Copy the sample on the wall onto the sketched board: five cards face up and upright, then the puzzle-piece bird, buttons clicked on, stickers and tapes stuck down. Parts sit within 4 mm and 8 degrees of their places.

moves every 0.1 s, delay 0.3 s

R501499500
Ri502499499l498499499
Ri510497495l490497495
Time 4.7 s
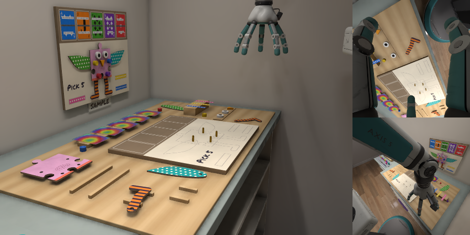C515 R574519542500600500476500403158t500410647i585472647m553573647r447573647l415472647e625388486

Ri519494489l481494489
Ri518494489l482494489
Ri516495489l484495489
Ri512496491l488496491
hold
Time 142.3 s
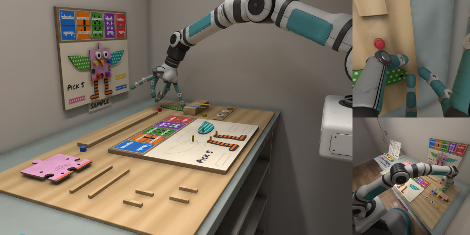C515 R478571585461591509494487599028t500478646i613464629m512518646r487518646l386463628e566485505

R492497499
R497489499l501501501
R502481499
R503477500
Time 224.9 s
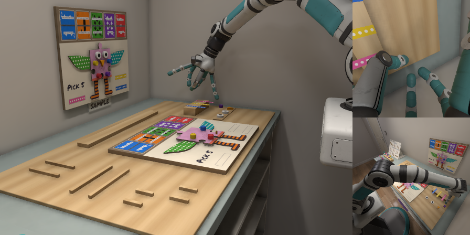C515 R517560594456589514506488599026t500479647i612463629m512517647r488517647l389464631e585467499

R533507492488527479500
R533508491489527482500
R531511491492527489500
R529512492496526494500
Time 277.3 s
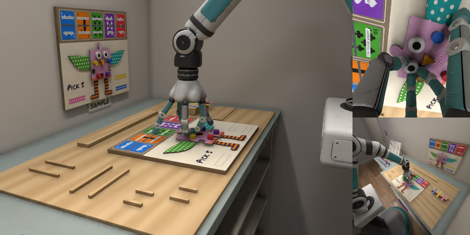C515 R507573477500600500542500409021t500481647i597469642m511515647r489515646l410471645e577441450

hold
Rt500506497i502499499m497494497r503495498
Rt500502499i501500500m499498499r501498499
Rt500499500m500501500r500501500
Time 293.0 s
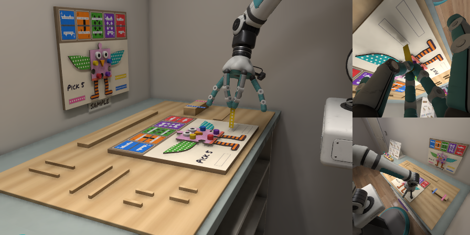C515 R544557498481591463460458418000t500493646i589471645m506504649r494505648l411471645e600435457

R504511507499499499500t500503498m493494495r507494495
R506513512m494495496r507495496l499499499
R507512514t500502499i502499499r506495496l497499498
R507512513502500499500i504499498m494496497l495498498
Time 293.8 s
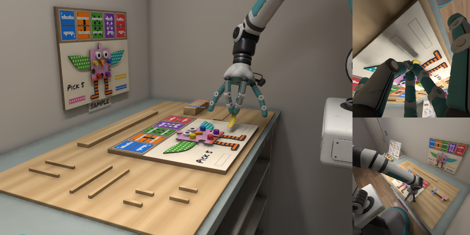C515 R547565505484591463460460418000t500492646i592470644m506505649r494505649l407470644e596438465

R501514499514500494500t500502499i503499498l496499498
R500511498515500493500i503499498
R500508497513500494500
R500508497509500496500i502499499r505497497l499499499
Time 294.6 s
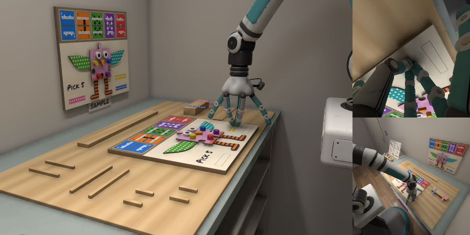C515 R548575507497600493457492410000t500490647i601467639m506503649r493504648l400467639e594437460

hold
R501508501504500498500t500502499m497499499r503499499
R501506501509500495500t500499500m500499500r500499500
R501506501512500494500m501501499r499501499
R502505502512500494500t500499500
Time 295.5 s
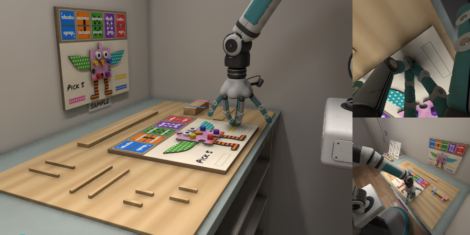C515 R548575508506599510457512410002t500489647i601467639m506503647r493504647l399467638e593436455

R502500502504500498500t500489499i509497493m508516501r493515501l492497494
Rt500490499i508497493m508516502r493516502l492497494
Ri505499496m507515503r493515504l493498495
Rt500499501i505499495m504508503r497508503l495499496
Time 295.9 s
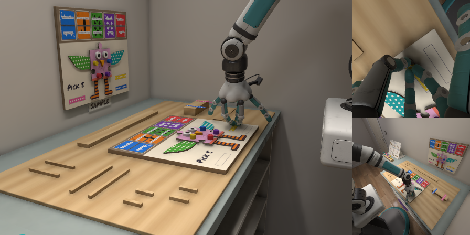C515 R549575508511597522458525413009t500483646i605466636m508507643r492507643l396466636e592436453

Rt500503501m501502503r499501503
R501500499t500504500
R502497501498501500500t500504500m500499502r500499502
R503493503495500502500t500502500m501501501r499501501
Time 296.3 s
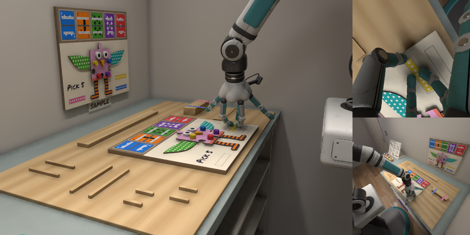C515 R549574509511597523458526413028t500476646i609465633m512518644r488517644l388464630e592436453

R502487501489499505500t500505498i503499497m498498498r502498498l500499500
R501484498483499509500t500508496i500499500m496495497r504494497l503501503
R497487493479499511500t500500501i504498496m499499500r500499500l499499499
R494492486477499511500t500499501r500500501
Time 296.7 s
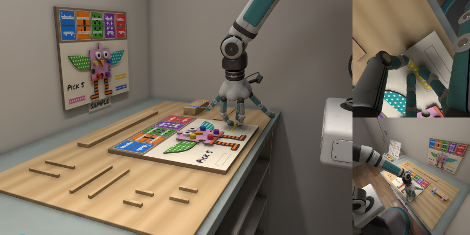C515 R549572509509598517458520411025t500480647i608465633m513517646r488516647l388464630e595435453

R494496489483500508500t500502499i502500498m499499499r501499499l500501500
Rt500498501i504499496m500500501r499501501l498500498
R500499499
Ri504499496l498499498
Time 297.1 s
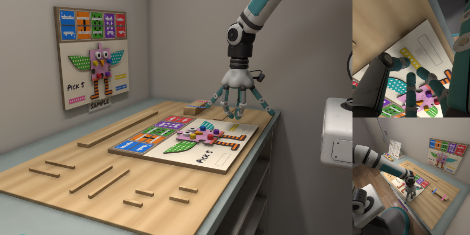C515 R547568504494599487459486410020t500483646i609464632m511515646r490514646l388463630e597435456

R501500499
R499501494499500501500i504499496
R495502487497500502500i504499496r500501500
R492504480495499502500
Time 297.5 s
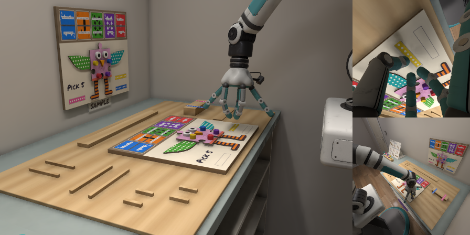C515 R546567504493598484459482411021t500481647i609465633m511515646r489515646l387464629e597435457

R490506476494499503500
R492507480495500503500
R496509488
R499515495
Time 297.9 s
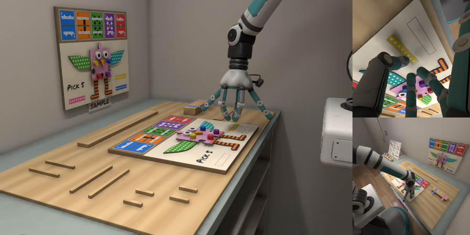C515 R543569497491597479460477411022t500481647i609465633m511515646r489515646l387463629e596436456

R500520499499500500500
R501515500
Rt500493504
R502497501t500489506
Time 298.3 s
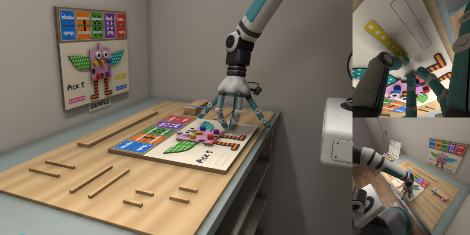C515 R541574492489596476460473412020t500484645i609465633m511515646r489515646l387463629e593437459

R504486505t500487507
R505495508t500488506
R505513507t500497501
R503516505t500501499
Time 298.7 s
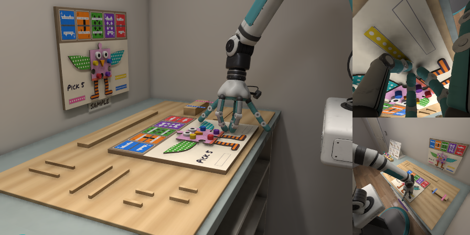C515 R542574493489596475460473413020t500484645i609465633m511515646r489515646l387463629e594437459

Rt500495503
R502498501
R504486505t500490507
R504495508t500489506
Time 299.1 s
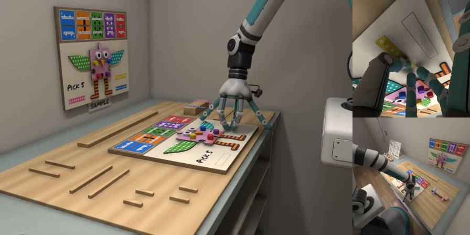C515 R543576497489596475460473412017t500489641i609465633m511515646r489515646l387463629e592438462

R503513507t500497502
R502516504t500501499
Rt500495503
R501498500t500490506
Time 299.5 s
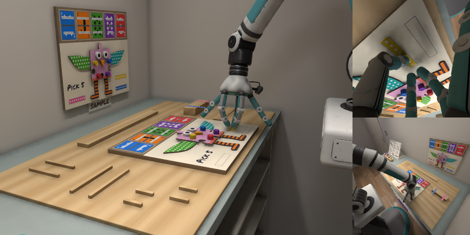C515 R544574499489596475460473413021t500482646i609465633m511515646r489515646l387463629e593438463

R503486505t500487507
R504495508t500488506
R504513506t500496501
R502516503t500501499
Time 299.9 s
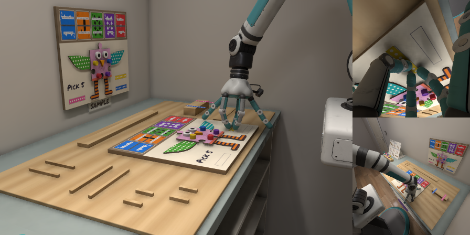C515 R545574501489596475460473413019t500484645i609465633m511515646r489515646l387463629e594438462

R501511499t500496503
R501498500t500492505
R503487504t500490507
R505495507t500489506
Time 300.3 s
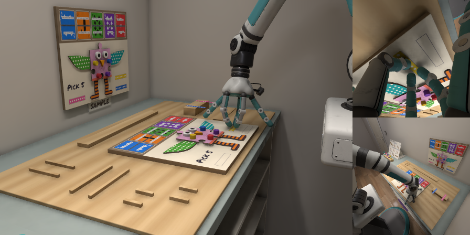C515 R547576504489596476460473412017t500488641i609465633m511515646r489515646l387463629e593439465

R504513506t500498501
R502516504t500501499
hold
R499498496t500490505
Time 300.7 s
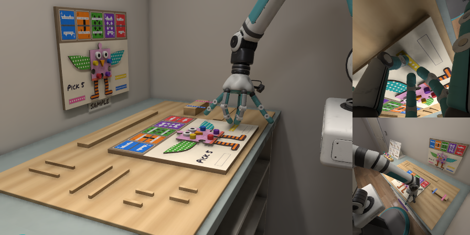C515 R548574506489596475460473413021t500482646i609465633m511515646r489515646l387463629e594439466

R499485496t500488507
R499485498t500489506
R500492499t500498501
Rt500502499
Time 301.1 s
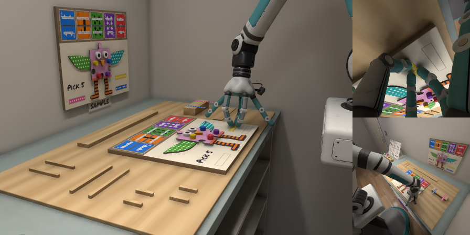C515 R548574507489596475460473413020t500483645i609465633m511515646r489515646l387463629e595439465

R501499500t500504498
Rt500501499m501501500r499501500
R500493502500501500500t500498499m502503500r498502500
R499485504501504501500t500498500
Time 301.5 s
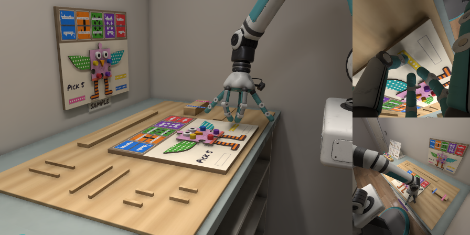C515 R548571507489596475460472413023t500480647i609465633m511515646r489515646l387463629e595438464

R494485514501515501500
R489490527502527501500
R484495539503538501500
R480497546503546501500
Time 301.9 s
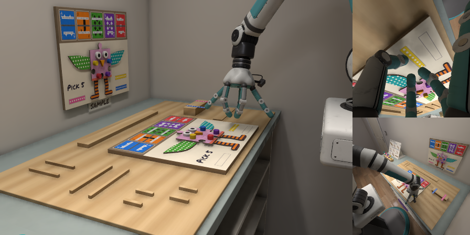C515 R546567510485596477451473417027t500478647i609465633m513518646r487517646l387463629e597437462

R478497549501549503500
R478497550500549507500
R479498549499548509500
R480498547498547510500
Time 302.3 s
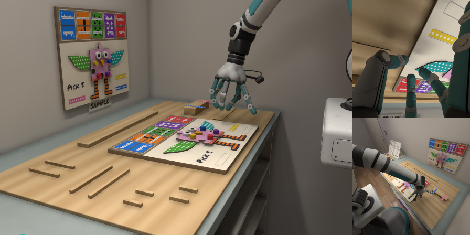C515 R537565530474596494411473464028t500478647i609465633m513518646r487517646l387463629e595439467

R483497538499538510500
R488497527499526507500
R494498514500514504500
R499499504501505502500
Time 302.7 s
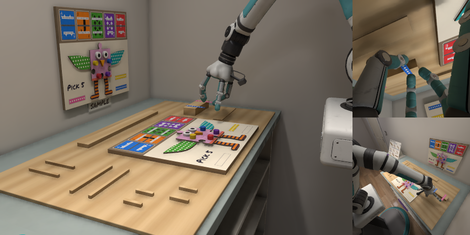C515 R528564551463592513412461527028t500478647i609465633m513518646r487517646l387463629e592443474

hold
R501499498500500500500
hold
hold
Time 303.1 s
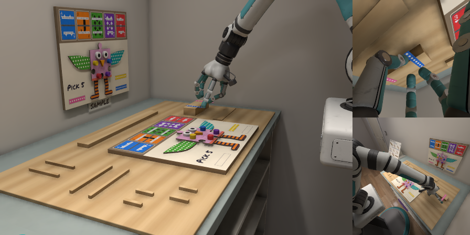C515 R527564555461590518418457538028t500478647i609465633m513518646r487517646l387463629e592444475

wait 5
R501509499
R500517499500501500500
R499519500
R497515501
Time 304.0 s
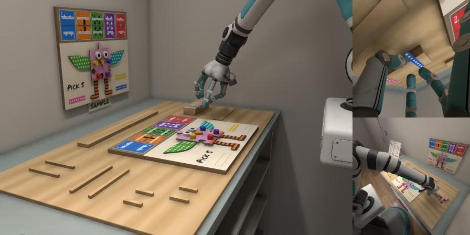C515 R526564554462591518418458538028t500478647i609465633m513518646r487517646l387463629e591444475

R494508503
R492502504
R495500502
hold
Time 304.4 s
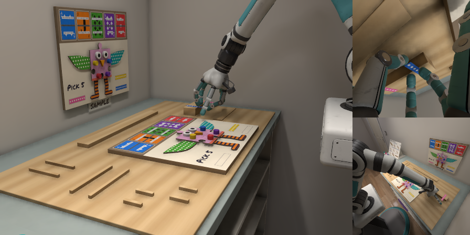C515 R525572555462591518418458539028t500478647i609465633m513518646r487517646l387463629e588448479

Rr500501501
hold
Rt500502500m500499500r501500501
R501499499t500505500m498496500r503497500
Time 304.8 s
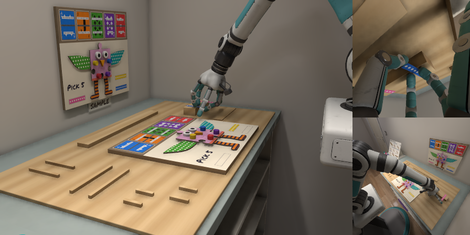C515 R523572556462591518418458539027t500478647i609465633m513518646r487517646l387463629e587448479

R502499499t500505500
R503499498t500505500m497496500r503496500
R503498498t500505500m497496500r503495500
R504498498t500505500m497495500r503495500
R504497498t500505500m497496500r503495500
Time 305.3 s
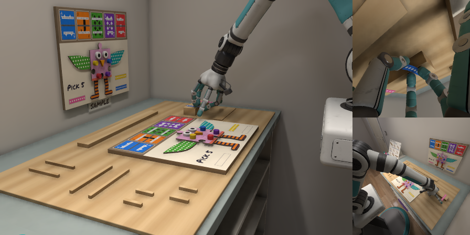C515 R523572556462591518418458539021t500483647i609465633m511516647r489516647l387463629e588448479

R503497499t500505500m497495500r501499500
R503497499t500505500m496495500
R503498498t500506499m496495499r499501499
Rm495494501
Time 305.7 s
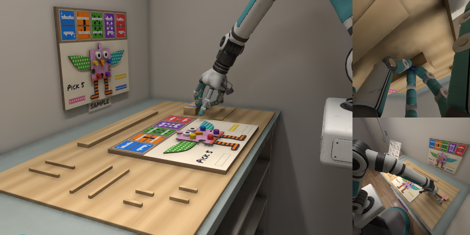C515 R525571555462591518418458539009t500489647i609465633m508511647r492511647l387463629e589447478

Rt500502498m497495499r503497498l501500501
Rt500505496i502499498m496495495r505494497l504501503
R502500499t500507495i499500500r505494497l506502505
Ri498500502m496495495r504495498l506502505
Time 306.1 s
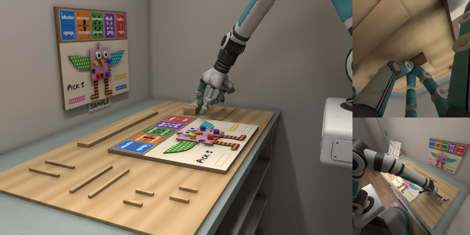C515 R525571555462591518418458539005t500492648i609465633m505507649r491512647l387463629e589447478

Rt500505498i498501502m495493495r504496498l506502505
Rt500505498i499500501l506502505
R501498500t500506497i498501502m494492494r504495496l506502504
R497492501t500507496i497501502m494492494r505494496l506502504
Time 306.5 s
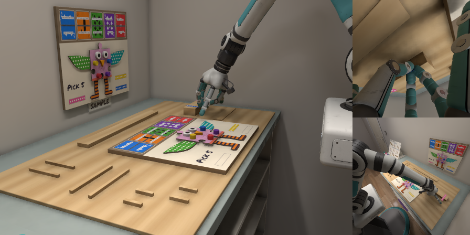C515 R525571555462591518418458539002t500494646i606466636m506508648r493508646l393465634e589447478

R493485503t500505497i496501503m495493495r504496497l506502504
R490480505l507502504
R489479505i499500500m494494496l507502504
R488478505l506502503
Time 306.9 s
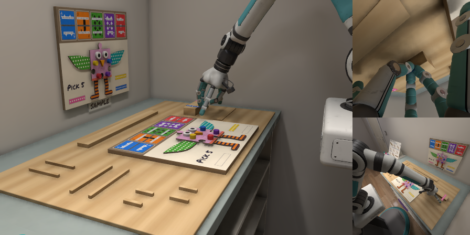C515 R525569555462591518418458539000t500495646i602467639m506507647r493508646l400467639e589446477

R489477505m494494495l505502503
R494477501500499500500
R501478495500496499500
R511485482500487498500
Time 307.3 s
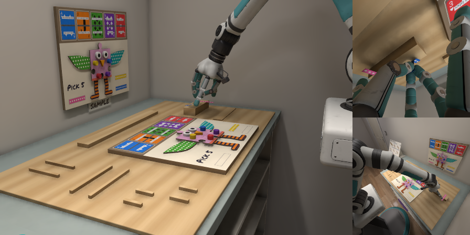C515 R519560558462591518418458539000t500495646i597468642m506507647r493508646l408470644e589445475

R520494468500477497500
R525498458500470495500
R527499452499466494500i504499497m493493494r504496497l501500500
R529500449499464494500t500506497m492492494r505495497
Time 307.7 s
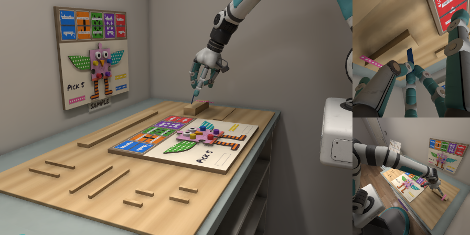C515 R521553552462592513413460527000t500495646i595469643m506507647r493508646l410471645e593441470

R530500449499464496500t500507496m492492493r505494496
R530499449498464499500
R530500450497463501500
R529500450496463503500
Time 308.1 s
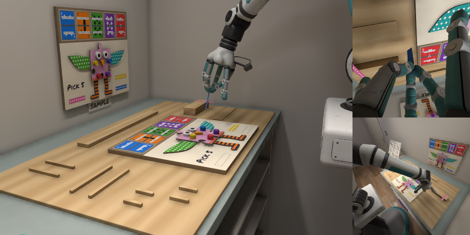C515 R533553531468594494408467479000t500495646i595469643m506507647r493508646l411471645e599436461

R528500450495464504500
R526501455495468503500
R522504462496473503500
R514509476498483502500
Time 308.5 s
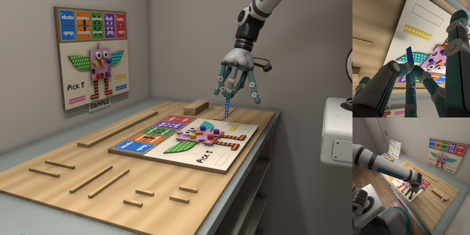C515 R546552508474593474433463435000t500495646i595469643m505507647r493507646l411471645e604433453

R507513489499492500500
R502509497499497500500t501503498m493494495r504497497
R501503500t501503498
Rt501503498
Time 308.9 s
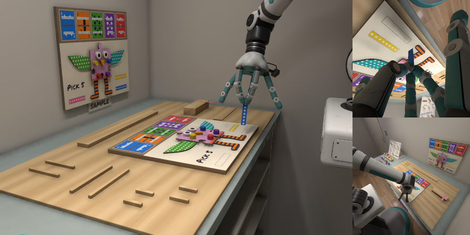C515 R554555494481591463460458419000t500495646i595469643m505507647r493507646l411471645e605433451

Rt500505497m495494496
R501501501t500504498m496495497r504497498
R502506503501501501500t500503498i506498496m496496497r503498498l498499499
R504511507501502502500t500502499i507498495m497496497r503498499l495499498
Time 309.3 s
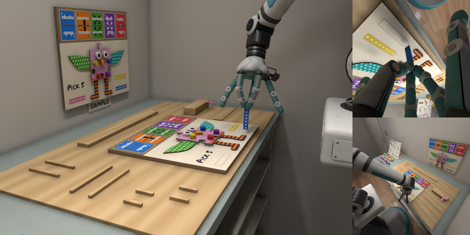C515 R554557493482591462461458418000t500494646i595469643m505507647r493507646l411471645e605433452

R507513511501501502500i508497494m497497498r502499499l493498497
R507512514i508497494l493498496
R507512513501500499500i508497494l494498496
R506514512503500498500l495498497
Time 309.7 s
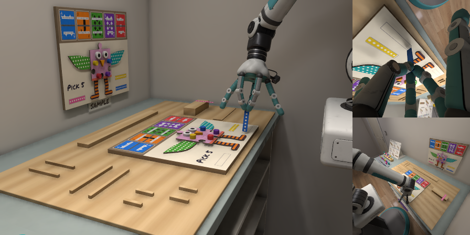C515 R555561496479591463460458418001t500494646i597469642m506507647r493508646l408470644e604434455

R505515510506500498500i506498495l496499497
R504515508508500497500l497499498
R503515504511500495500
R501514500514500493500
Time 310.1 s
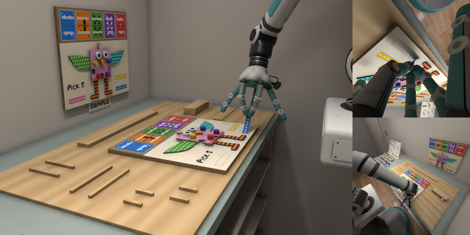C515 R558567502481592466460461417001t500494646i602467639m506507647r493508646l401468640e602436460

R500511498515500493500
R500509498514500493500
R500508499510500495500
R500508499505500498500t500502499
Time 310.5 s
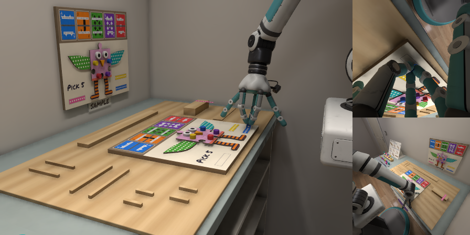C515 R559574503489598483457480412001t500494646i602467639m506507647r493508646l399467638e601435457

Rt500503499
R501508501
hold
hold
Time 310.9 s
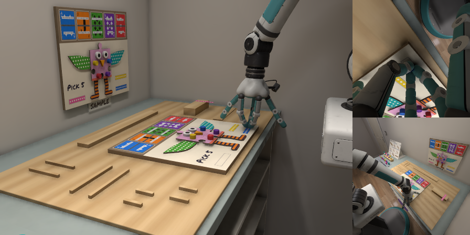C515 R559575503494600495457493410001t500494646i602467639m506507647r493508646l399467638e600434455

R501507500504500498500t500502499i504499497m498497499r502499499
R501505500509500496500t500501500i501500499m499499500r501500500
R501504500511500495500t500499500i501500500m501500500r500501500
R501503500512500494500m501501500
R501503501512500494500t500499500r500501500
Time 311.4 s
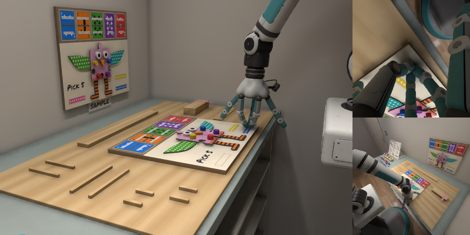C515 R559575503497600499457498410001t500494646i602467638m505507646r492508646l399467638e601434452

R501502501511500495500t500499499i500499500m502502500r499502500
R502501502509500496500t500497499m503504501r498504500
R502500503507500497500t500491499i503499498m506508501r495508501l496499497
Rt500487499i507498495m508511502r493512502l493498494
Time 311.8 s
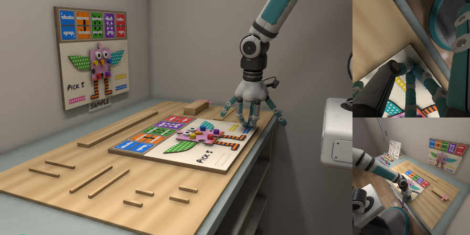C515 R559575503505598517457517411003t500492647i602467638m505507646r492508645l399467638e600433449

Rt500487499i506499495m509512503r492513503l491497493
Rt500490500i506499495m508512504r492513504
Ri506498494m505508504r496507503l494498495
R502500501t500496502m501502503r500501503
